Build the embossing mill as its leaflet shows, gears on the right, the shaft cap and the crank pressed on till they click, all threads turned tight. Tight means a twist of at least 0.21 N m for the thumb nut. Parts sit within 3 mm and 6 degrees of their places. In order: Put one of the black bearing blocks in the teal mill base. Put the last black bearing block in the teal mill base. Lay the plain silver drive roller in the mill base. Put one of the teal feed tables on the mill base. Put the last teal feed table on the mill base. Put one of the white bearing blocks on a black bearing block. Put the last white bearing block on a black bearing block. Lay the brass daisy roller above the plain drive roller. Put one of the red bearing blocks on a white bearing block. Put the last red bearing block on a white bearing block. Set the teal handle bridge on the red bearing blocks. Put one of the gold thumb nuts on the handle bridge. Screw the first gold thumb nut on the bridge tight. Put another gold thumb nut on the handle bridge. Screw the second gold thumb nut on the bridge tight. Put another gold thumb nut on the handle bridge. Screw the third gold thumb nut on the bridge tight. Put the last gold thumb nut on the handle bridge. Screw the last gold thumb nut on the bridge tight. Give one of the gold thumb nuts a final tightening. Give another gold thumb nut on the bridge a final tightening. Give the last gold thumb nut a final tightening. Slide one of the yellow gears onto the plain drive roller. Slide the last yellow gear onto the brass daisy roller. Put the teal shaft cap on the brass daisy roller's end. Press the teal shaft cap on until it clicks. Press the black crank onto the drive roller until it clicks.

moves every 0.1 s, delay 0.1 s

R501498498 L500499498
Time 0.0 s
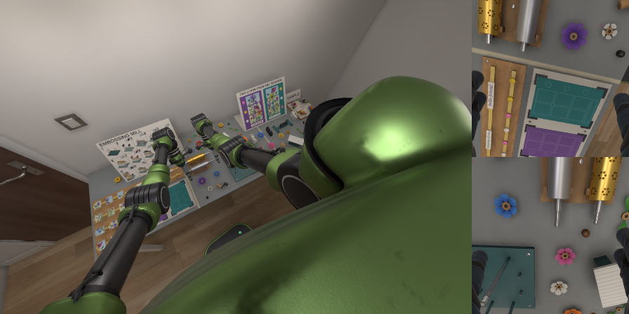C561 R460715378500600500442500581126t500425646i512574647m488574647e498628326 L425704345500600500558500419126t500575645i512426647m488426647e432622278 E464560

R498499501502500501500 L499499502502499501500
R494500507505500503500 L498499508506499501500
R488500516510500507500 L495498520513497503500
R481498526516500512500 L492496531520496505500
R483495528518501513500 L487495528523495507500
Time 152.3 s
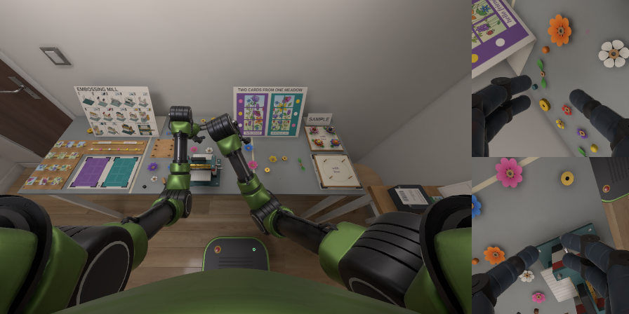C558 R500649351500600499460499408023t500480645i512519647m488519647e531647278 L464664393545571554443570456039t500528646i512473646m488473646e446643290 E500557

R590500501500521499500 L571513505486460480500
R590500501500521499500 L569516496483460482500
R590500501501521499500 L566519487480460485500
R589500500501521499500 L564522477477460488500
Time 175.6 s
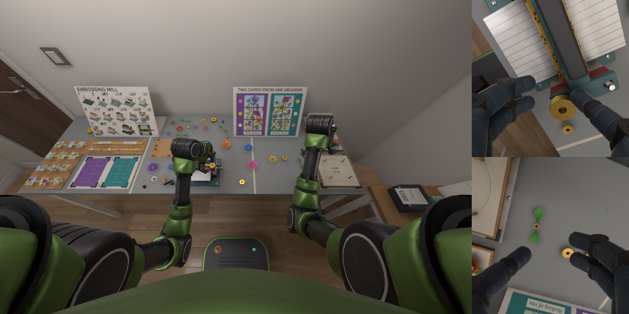C558 R587657353500600501409500458038t500472645i512527647m488527647e559650276 L465665342500600500551500586036t500530647i512477647m488477646e444656255 E500557

L511500497t500497499
L509500496t500496499
Lt500496499
Lt500496499
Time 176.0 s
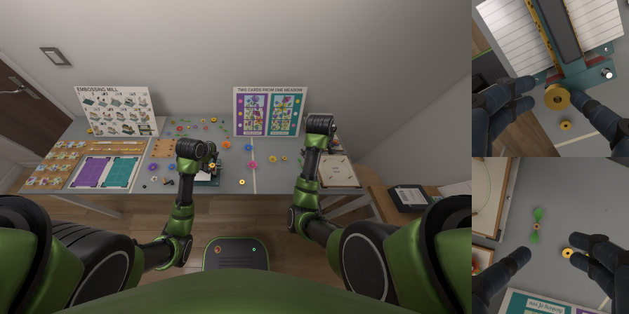C558 R587657353500600501409500458038t500472645i512527647m488527647e559650276 L469665342500600500551500586034t500528646i512477647m488477646e445656255 E500557

L500499498t500495499
hold
Lt500494499
L500499499
L502500502t500494499
L504501505t500497499i500504500m500504500
L504501505t500500499i500505500m500505500
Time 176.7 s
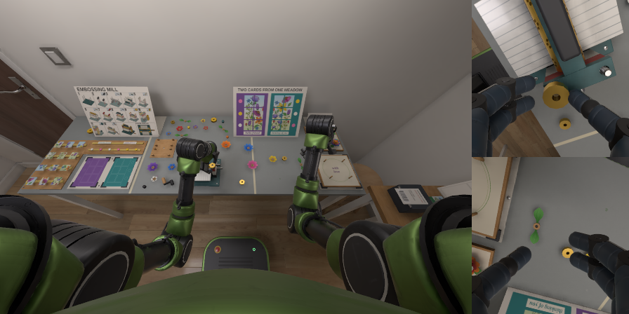C558 R587657353500600501409500458038t500472645i512527647m488527647e559650276 L469665342500600500551500586030t500524645i512477647m488477646e445656256 E500557

L502500503t500502500
Li500505500m500505500
Li500505500m500505500
Lt500499500i500501500m500501500
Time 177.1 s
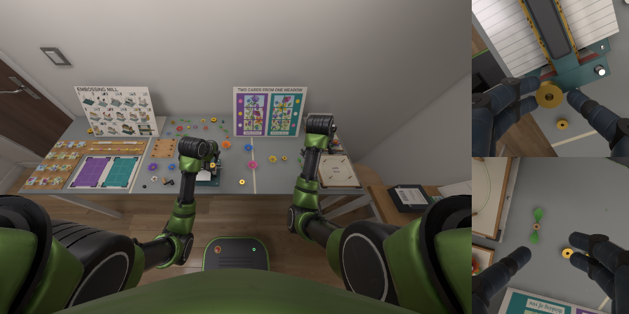C558 R587657353500600501409500458038t500472645i512527647m488527647e559650276 L470666343500600500551500586027t500526645i512483647m488482647e445655257 E500557

Lt500491498i500506498m500506498
Lt500480493i500514494m500514494
Lt500471486i500522489m500523489
Lt500474486i500523489m500524488
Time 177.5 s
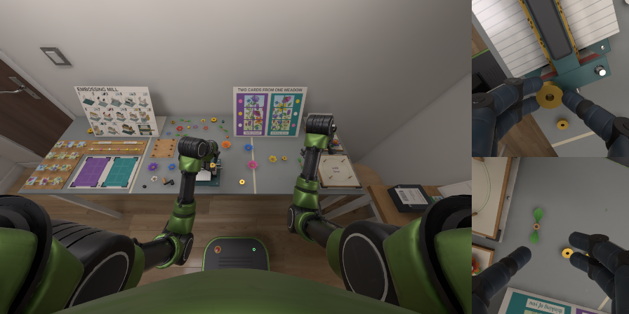C558 R587657353500600501409500458038t500472645i512527647m488527647e559650276 L470666343500600500551500586017t500518643i512485645m488484646e446655256 E500557

Lt500474487i500524489m500526488
hold
L500498500501501500500
L500498500501509500500
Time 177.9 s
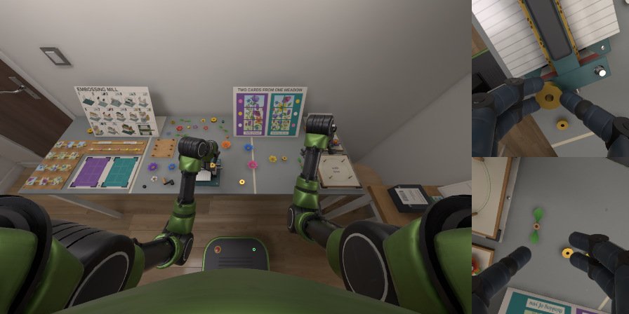C558 R587657353500600501409500458038t500472645i512527647m488527647e559650276 L470666343500600500551500586016t500518643i512485645m488484646e446655256 E500557

L500498500500518500500
L500498500500530500500
L499498501500538500500
L499498501501538499500
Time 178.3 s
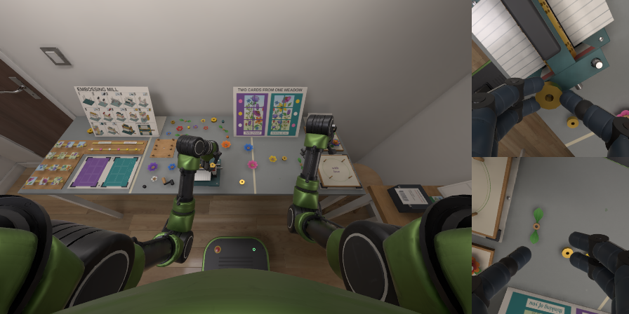C558 R587657353500600501409500458038t500472645i512527647m488527647e559650276 L470666343499600499572501569016t500518643i512485645m488484646e445655259 E500557

L499498501501533499500
L499498501501522499500
hold
hold
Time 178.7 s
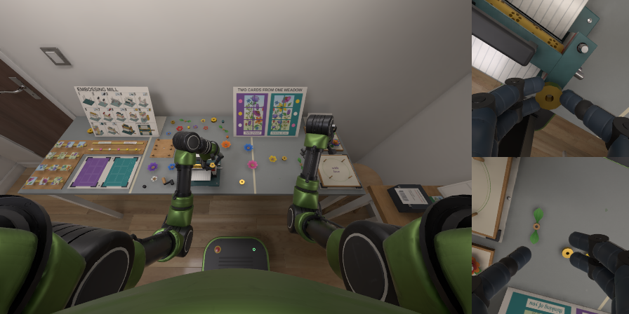C558 R587657353500600501409500458038t500472645i512527647m488527647e559650276 L470666344500600500589500545016t500518643i512486645m488484646e445655262 E500557

hold
hold
L500498502500508500500
L500498502500517500500
L500498502500523500500
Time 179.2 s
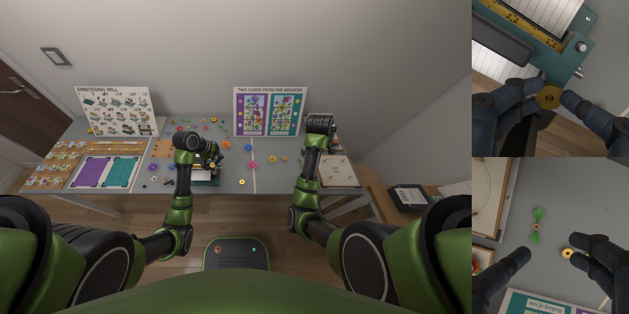C558 R587657353500600501409500458038t500472645i512527647m488527647e559650276 L470666344499600500591501541016t500518643i512486645m488484646e445654264 E500557

L500498502501525499500
L500498502501518499500
hold
hold
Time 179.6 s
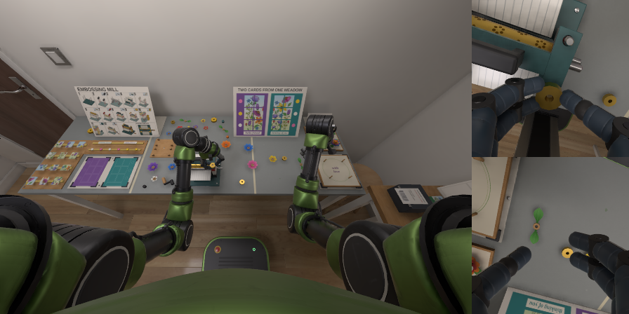C558 R587657353500600501409501458038t500472645i512527647m488527647e559650276 L470666344500600500598501518016t500518643i512486645m488484646e445654266 E500557

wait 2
L500498501t500487495i500512495m500514495
L500498499t500501500i500501500m500501500
Lt500501500i500499500m500499500
L501498499500499500500t500502500i500498500m500498500
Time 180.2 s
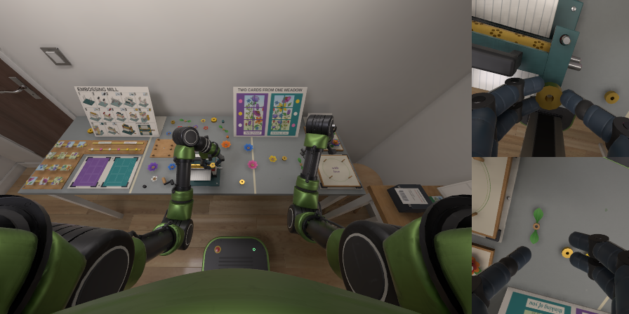C558 R587657353500600501409501458038t500472645i512527647m488527647e559650276 L470666344500600500599500517019t500520643i512484646m488483646e445654266 E500557

L500499499500488500500
L500500499500473500500i500499499
L500500498500455500500
L500499499500443500500t500498500m500501499
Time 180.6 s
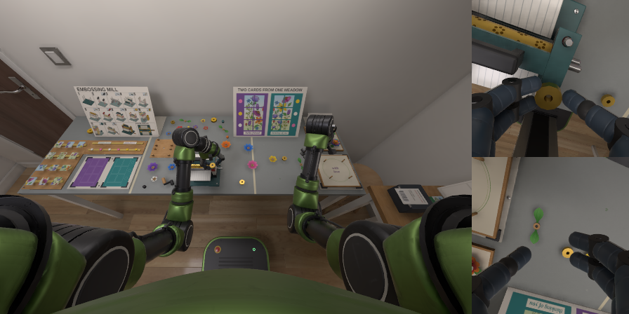C558 R587657353500600501409500458038t500472645i512527647m488527647e559650275 L470666343499600499591501540023t500521643i512482645m488480647e445654263 E500557

L500499499501443500500
L500499499501451500500t500501502i500497501m500504500
L500499499502468500500t500505502
Lt500499500i500502500m500503499
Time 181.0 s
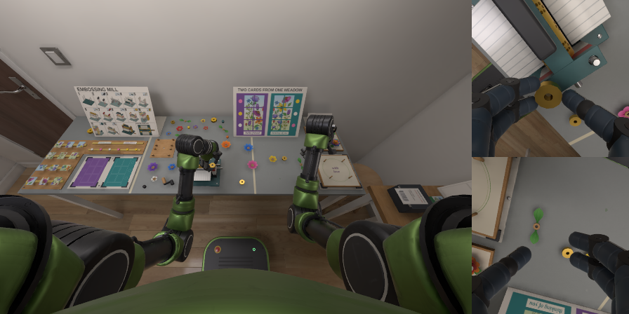C558 R587657353500600501409500458038t500472645i512527647m488527647e559650276 L470666343500600499555501584024t500522645i512480646m488481647e445655257 E500557

Lt500485494i500512496m500512495
Lt500473488i500522492m500520491
L499499500500500500500t500475487i500521491m500521490
Lt500481492i500517494m500518493
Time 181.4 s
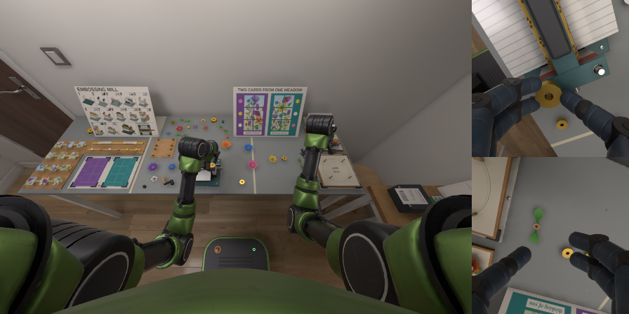C558 R587657353500600501409500458038t500472645i512527647m488527647e559650276 L470666343500600500551500586017t500517643i512484645m488484645e445655256 E500557

L499499499t500478490i500519492m500520492
L499499499500502500500t500476488i500521491m500522491
L499499499500509500500t500474487i500523490m500523490
L499499500500518500500
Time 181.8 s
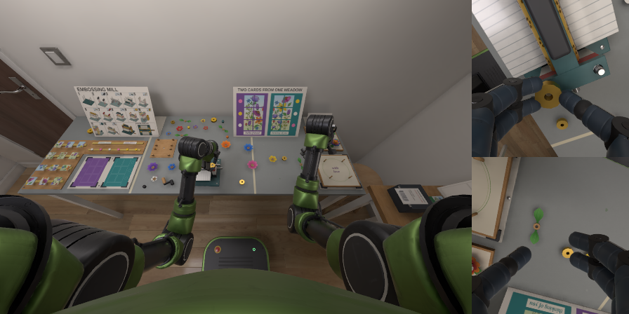C558 R587657353500600501409500458038t500472645i512527647m488527647e559650276 L470666343500600500553500585016t500517643i512484645m488484645e445655257 E500557

L499499500500530500500i500522490
L499499500500538500500
L499499501501538500500
L499499501501533499500
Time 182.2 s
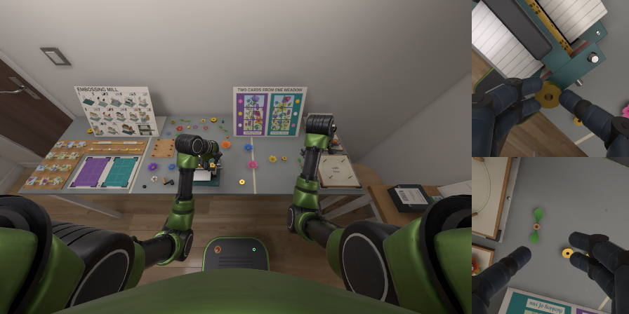C558 R587657353500600501409500458038t500472645i512527647m488527647e559650276 L470666343499600500582501557016t500517643i512484645m488484645e445655260 E500557

L498499501501522499500
hold
hold
hold
